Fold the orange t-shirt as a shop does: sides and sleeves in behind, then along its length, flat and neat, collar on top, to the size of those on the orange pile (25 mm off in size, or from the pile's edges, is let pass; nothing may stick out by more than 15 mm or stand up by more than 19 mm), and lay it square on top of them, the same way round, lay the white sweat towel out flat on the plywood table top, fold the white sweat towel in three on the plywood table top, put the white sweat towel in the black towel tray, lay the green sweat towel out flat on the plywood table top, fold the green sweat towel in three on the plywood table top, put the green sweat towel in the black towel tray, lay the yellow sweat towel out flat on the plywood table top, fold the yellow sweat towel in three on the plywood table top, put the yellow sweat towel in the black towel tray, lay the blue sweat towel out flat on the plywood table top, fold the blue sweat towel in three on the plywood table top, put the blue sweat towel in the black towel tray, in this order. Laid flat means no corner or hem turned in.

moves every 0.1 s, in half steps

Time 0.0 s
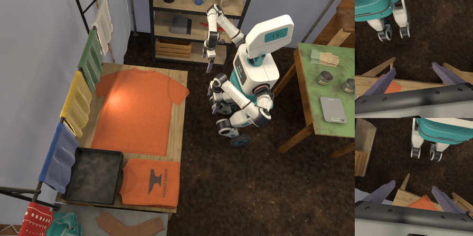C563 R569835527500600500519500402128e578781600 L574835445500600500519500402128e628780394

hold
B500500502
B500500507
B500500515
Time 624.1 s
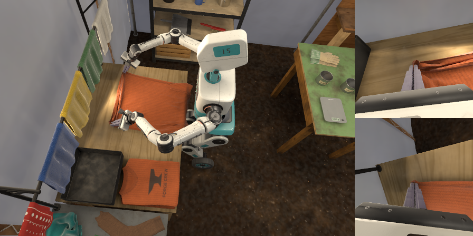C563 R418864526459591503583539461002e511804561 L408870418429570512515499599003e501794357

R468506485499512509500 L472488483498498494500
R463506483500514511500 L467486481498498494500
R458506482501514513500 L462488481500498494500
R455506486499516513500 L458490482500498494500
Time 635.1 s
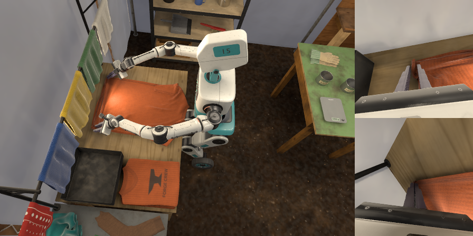C563 R388873517431572506550553432002e503814542 L382872410431571511514498599024e493800372

hold
hold
hold
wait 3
L509490501499500498503
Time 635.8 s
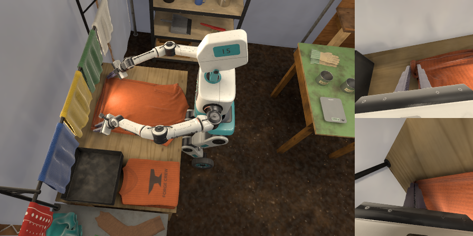C563 R388873517431572506550553432002e503814542 L382872410431571511514498599024e493800372

L520478501499500498504
L526468500
L526464500500500500506
L528460500
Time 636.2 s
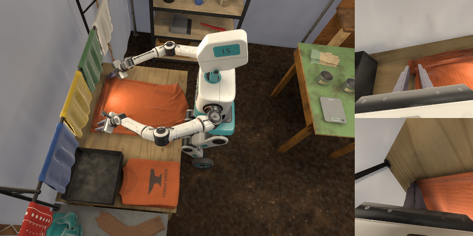C563 R388873517431572506550553432002e503814542 L387864410431571511514499599030e495794367

L532460500499502498500
L538460502496510495500
L541460505491516493500
L546458507490520491500
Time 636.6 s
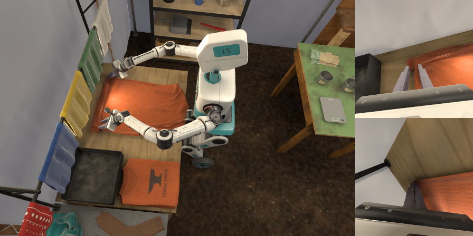C563 R388873517431572506550553432002e503814542 L396855411434574513522503598030e499788361

L551456508489520489500
L554456511487522490500
L558456515487522490503
L561456518487522490500e522464485
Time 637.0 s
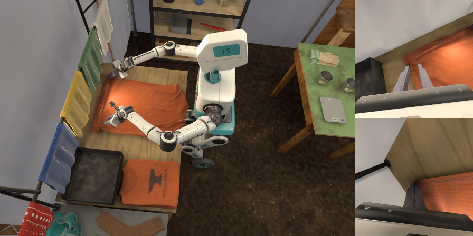C563 R388873517431572506550553432002e503814542 L408846413442580516538509592030e504781356

L564456519487524490500
L567460521487524490500
L570462524487524488500
L570466524487524488500
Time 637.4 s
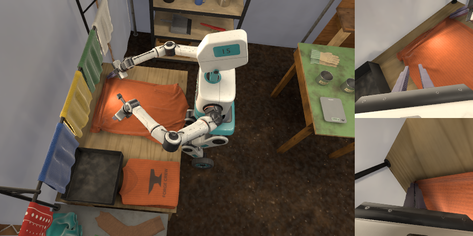C563 R388873517431572506550553432002e503814541 L423837418451585517555515582033e508775353

L570470524487524488500
L570478524487526490500
L571482525487526490500e510478503
L568484524489526489500e511480500
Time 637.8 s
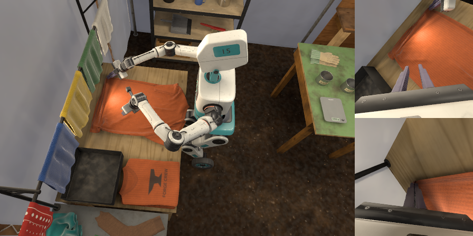C563 R388873517431572506550553432002e503814541 L438832423461590517570517569033e511770352

L568488524494526490500e509488496
L566490525496528491500
L566490525496528491503
L565490528494526491500
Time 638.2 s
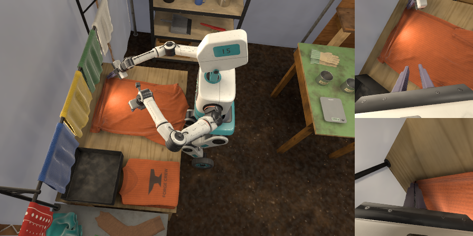C563 R388873517431572506550553432002e503814541 L453829429470593521584515552033e513768351

L562492527494524491500
L561494527496524491500
L560494525496524491500
L558494526496524491500e499488509
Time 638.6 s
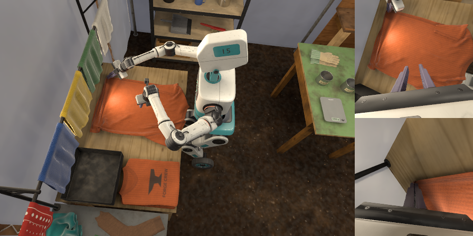C563 R388873517431572506550553432002e503814541 L466828434480595522593511535036e513767352

L556496527497522493500
L551498525497520493500
L548498524495520493500
L546498522496518495500
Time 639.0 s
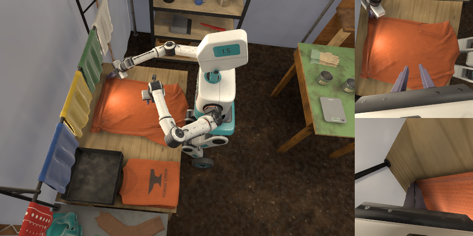C563 R388873517431572506550553432002e503814541 L477827440488597521598508520036e512765355

L543498521498516494500
L540498518498516494500
L535500516498514494500
L522500511
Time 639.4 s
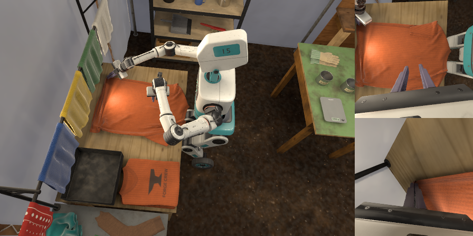C563 R388873517431572506550553432002e503814541 L485827444493598521599505510036e511764357

hold
hold
hold
hold
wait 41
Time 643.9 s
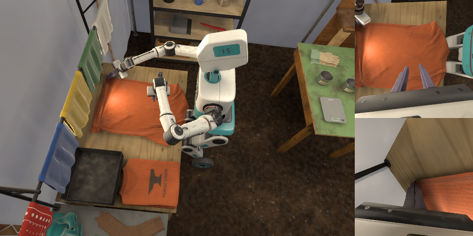C563 R388873517431572506550553432002e503814541 L486827444494598521599504510036e511764358

L502506488499494498500
L505512474497486497500
L507514465497480497500e519500477
L506516461497478497500e522500474
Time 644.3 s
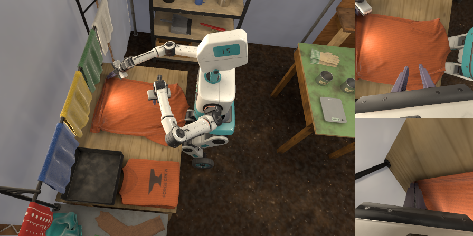C563 R388873517431572506550553432002e503814541 L487829438493598519598503521036e513764355

L508518456497476497500
L509520453496474495500
L508522449496470495500
L509522447496468495500
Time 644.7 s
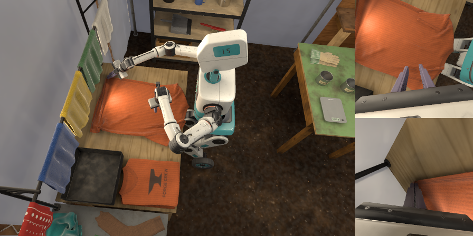C563 R388872517431572506550553432002e503814542 L488834428493599515591500541036e518766348

L511524446496468495500
L510524444494468496500
L511526442493468494500
L511526442495466493500e530516468
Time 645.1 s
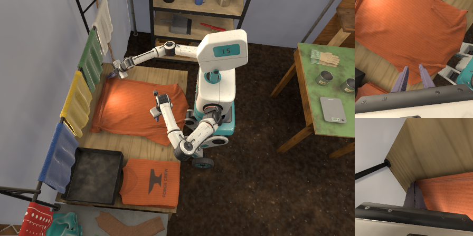C563 R388873517431572506550553432002e503814542 L491839415494599510578499562036e523770340

L511526442495466493500e531516470
L511524442494468496500
L510524444494468496500
L511524446495468493500
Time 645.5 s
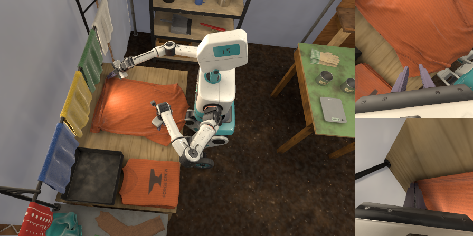C563 R388873517431572506550553432002e503814542 L493845403496600505560498580036e530775334

L509522449495470493500
L508520451494472496500
L508518456495476498500
L510518459497478497500
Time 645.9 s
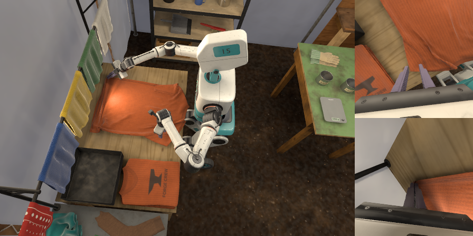C563 R388873517431572506550553432002e503814542 L495849393498600502543499590036e536781329

L507516465497480497500
L505514470497482497500
L501508482
L500502494499496498500
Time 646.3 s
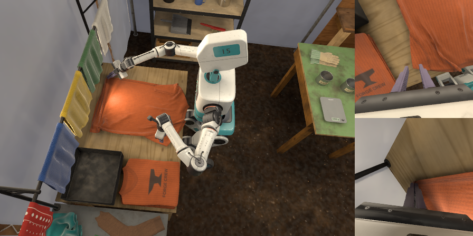C563 R388872517431572506550553432002e503814542 L496852387500600500533500594036e540785326

hold
hold
L507510506
L515522509500498500500
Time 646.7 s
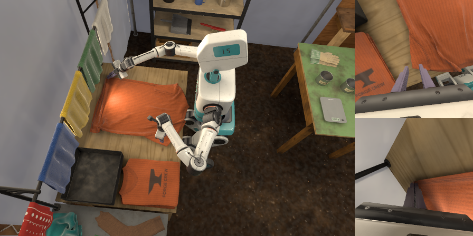C563 R388873517431572506550553432002e503814542 L497853388501600500533500594036e540785326

L518530512
L519534516500496500500
L522540517500496500500
L525542518500496500500
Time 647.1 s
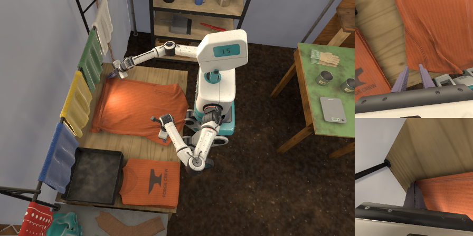C563 R388873517431572506550553432002e503814542 L502861392500600500530500595036e539787327

L525542518501496502500
L525540518501496502500
L524540516500496500500
L521536515500496500500e486516503
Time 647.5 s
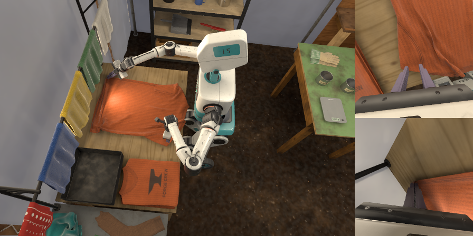C563 R388873517431572506550553432002e503814542 L507870395500600500527500596036e536788327

L519530514500496500500e486520503
L515526509e490512502
L509514505
L503504503
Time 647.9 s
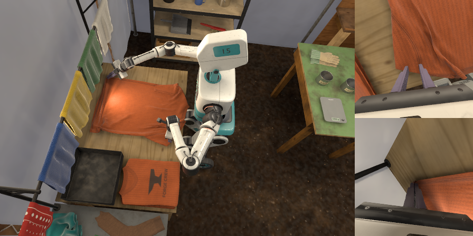C563 R388873517431572506550553432002e503814541 L509874397500600499526501597036e534791328

hold
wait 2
L499502498
L499504498
L500504500
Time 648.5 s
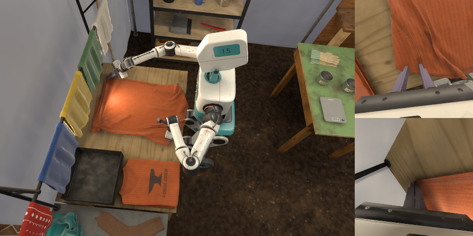C563 R388873517431572506550553432002e503814541 L509875397500600500526500597036e534791328

L500504500
L500504500
L500504500500498500500
L502504495500496500500
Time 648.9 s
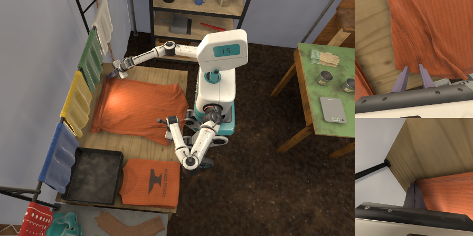C563 R388873517431572506550553432002e503814541 L509875397500600500525500597036e533791328

L504504490500496500500
L507504486500496500500
L506502487500494500500
L505504485499494498500
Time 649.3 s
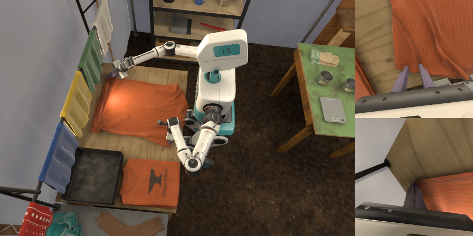C563 R388872517431572506550553432002e503814541 L510876395500600500522500598036e537793326

hold
hold
hold
L497482499
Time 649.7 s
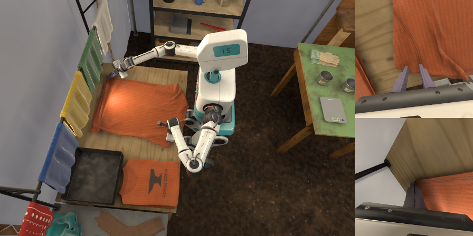C563 R388873517431572506550553432002e503814541 L511876394500600500520500598036e538793326

L496464500500502500500
L495452504500504500500
L496448506500504500500
L496448510500504500500
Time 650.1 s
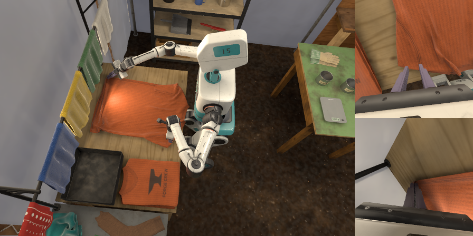C563 R388873517431572506550553432002e503814541 L510866394500600500522500597036e539791326

L493450514500504500500
L490456519504502499500
L490462523510502498500
L489466532513502499500
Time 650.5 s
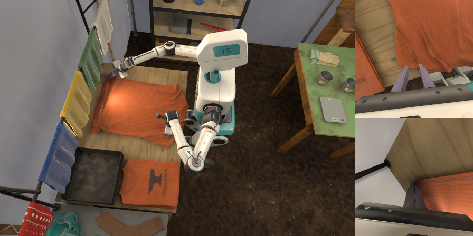C563 R388873517431572506550553432002e503814541 L508856398500600503525497597036e537788327

L489468541514500498500e489480509
L488470555514500498500e478472515
L488472561514500498500
L489474569514500498500
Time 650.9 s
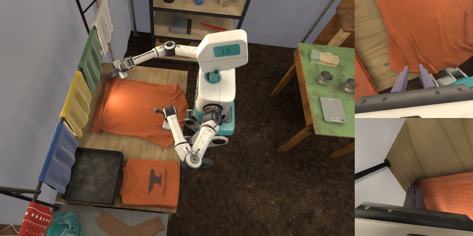C563 R388873517431572506550553432002e503814541 L505850409501599514525487596036e532782330

L489478575514500498500
L488482578513500499500
L488486578513500499500
L490490577513500499500e459476538
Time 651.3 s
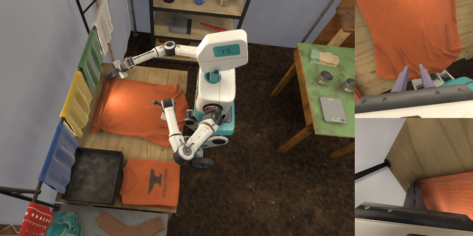C563 R388872517431572506550553432002e503814541 L503845426502597523525477594036e522777338

L491494575513500499500
L491496568511498500500
L493498557509498501500
L496498534
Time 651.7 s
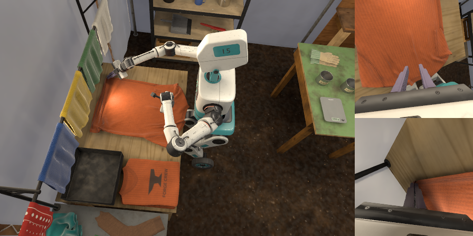C563 R388873517431572506550553432002e503814541 L501845439503596529524471593036e514773347

hold
hold
hold
L502506516504500499500
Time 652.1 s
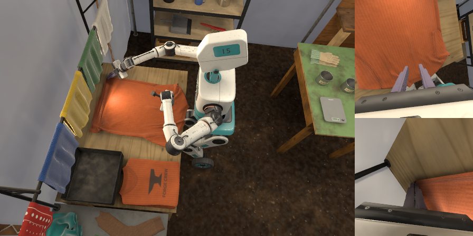C563 R388873517431572506550553432002e503814541 L501844442502595531524470592036e513773348

L508512536507500497500
L512516547510498498500
L514518555510496498500
L516520560512496497500e474498536
